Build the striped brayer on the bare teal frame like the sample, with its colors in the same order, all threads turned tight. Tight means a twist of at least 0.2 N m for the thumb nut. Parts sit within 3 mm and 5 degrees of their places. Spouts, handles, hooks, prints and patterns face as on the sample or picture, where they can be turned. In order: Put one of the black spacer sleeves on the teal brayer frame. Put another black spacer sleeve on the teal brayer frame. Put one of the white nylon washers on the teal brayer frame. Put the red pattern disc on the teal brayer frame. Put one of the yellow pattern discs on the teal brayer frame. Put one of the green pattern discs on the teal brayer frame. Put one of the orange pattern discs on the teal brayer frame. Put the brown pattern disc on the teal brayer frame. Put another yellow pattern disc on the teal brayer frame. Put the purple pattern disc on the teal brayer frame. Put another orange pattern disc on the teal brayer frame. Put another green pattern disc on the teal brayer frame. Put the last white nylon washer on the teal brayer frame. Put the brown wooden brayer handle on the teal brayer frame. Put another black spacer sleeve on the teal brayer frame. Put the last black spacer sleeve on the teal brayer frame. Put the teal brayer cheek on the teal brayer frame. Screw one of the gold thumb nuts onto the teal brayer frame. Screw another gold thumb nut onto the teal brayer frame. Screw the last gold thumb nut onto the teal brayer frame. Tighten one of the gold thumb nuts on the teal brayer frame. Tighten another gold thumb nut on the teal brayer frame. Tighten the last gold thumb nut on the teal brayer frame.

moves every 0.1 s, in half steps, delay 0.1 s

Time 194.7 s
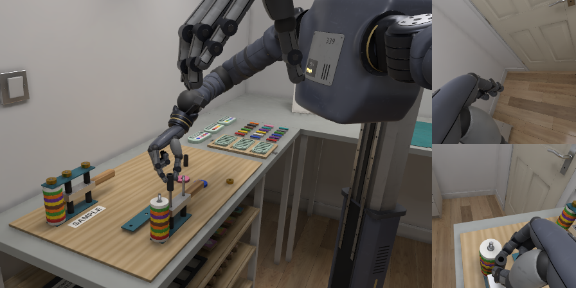C521 R475610461523587456412499452004t516533624i516560625m507545563r490542556l478542551e508565572 L509522343500600500596500529096t515512623i521394624m504394625r487393622l472396602e592524335

R500540500
R500540500
R500538500
R501530502
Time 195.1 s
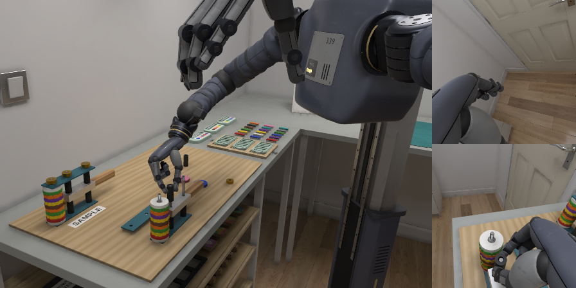C521 R475618461523587456412499452004t515533624i516560625m507545563r490542556l478542551e510568571 L509522343500600500596500529096t515512623i521394624m504394625r487393622l472396602e592524335

R501520502
R502510499
hold
R500500500
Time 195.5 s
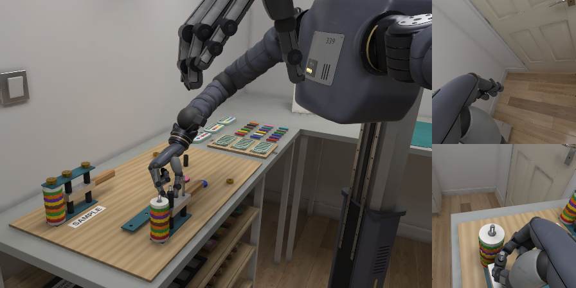C521 R475622461523587456413499452004t515533624i516560625m507545563r490542556l478542551e511570570 L509522343500600500596500529096t515512623i521394624m504394625r487393622l472396602e592524335

hold
Rt501510497i502490496r500501500
Rt500503499i500496499
Rt500499500i500501500r500499500
Rt500498500i500502500r500499500
Rt500497500i500503500
Rt500496500i499504500
Ri499504500m500500502r500499502l500498504
Ri500503500m500499507r500499506l500499503
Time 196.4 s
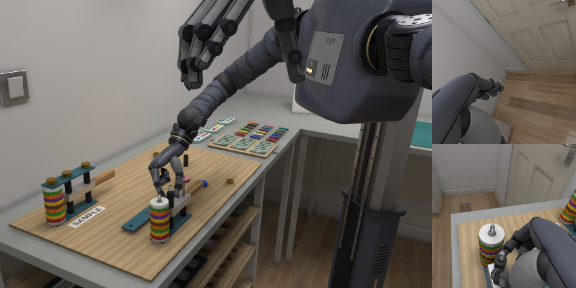C521 R475622461523587456412499452010t515529624i515563625m507545563r490542556l478542551e511570570 L509522343500600500596500529096t515512623i521394624m504394625r487393622l472396602e592524335

Rm500499505r500499505l501498506
Rl500499503
Rm500499504r500500502l500500503
Rt500499500r500500502l500500502
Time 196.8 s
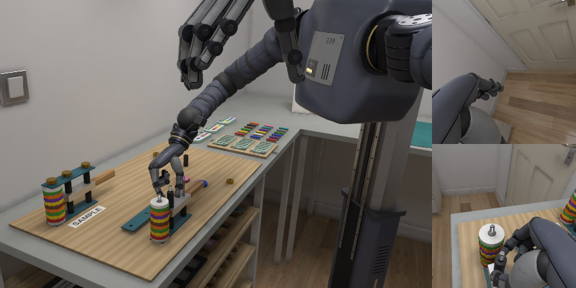C521 R475622461523587456412499452013t515528624i515567625m507544568r490540561l478540556e511570570 L509522343500600500596500529096t515512623i521394624m504394625r487393622l472396602e592524335

R500496500r500500502
R500482500m499500502r500500502
R499466503m499501502r500500502l501500501
R501452510500498500500r500500502
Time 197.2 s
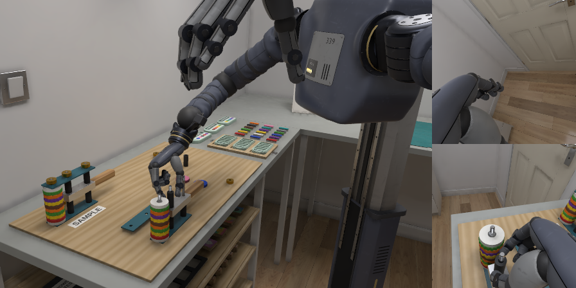C521 R475620461523587456412499452013t515527624i515567625m507542572r490540564l478540558e511569570 L509522343500600500596500529096t515512623i521394624m504394625r487393622l472396602e592524335

R501446521500494500500m500501501
R499452539503486501500l500499501
R499464558503478501500
R501486580503470503500
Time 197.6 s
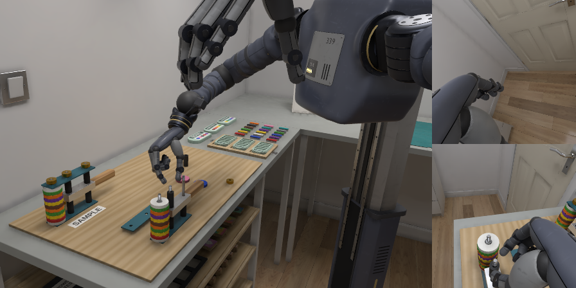C521 R475610465525587458415499447013t515527624i515567625m506543574r490540566l479539559e509562575 L509522343500600500596500529096t515512623i521394624m504394625r487393622l472396602e592524335

R500504597503464503500
R499514606503462503500
R499518606504462505500
R501520606504462505500
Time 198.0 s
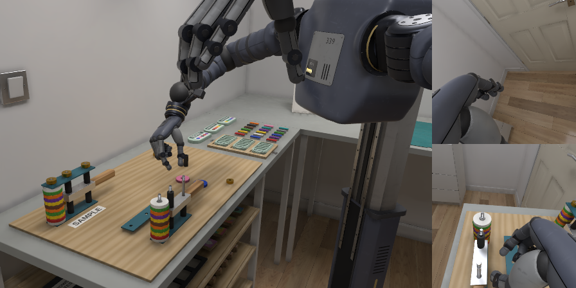C521 R476609485531589467430499429013t515527624i515567625m506543574r490540566l479539560e512547587 L509522343500600500596500529096t515512623i521394624m504394625r487393622l472396602e592524335

R501518606504460505500
R501516606501458504500
R501516606501458504500
R504518607502460506500
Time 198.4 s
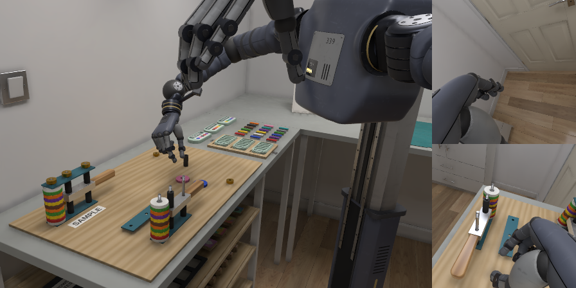C521 R476613508536591479453499412013t515527624i515567625m506543574r490540566l479539560e519541594 L509522343500600500596500529096t515512623i521394624m504394625r487393622l472396602e592524335

R502520608502460506500
R502520608502460506500
R501518606502460506500e501492502
R501518606502460506500e498492501
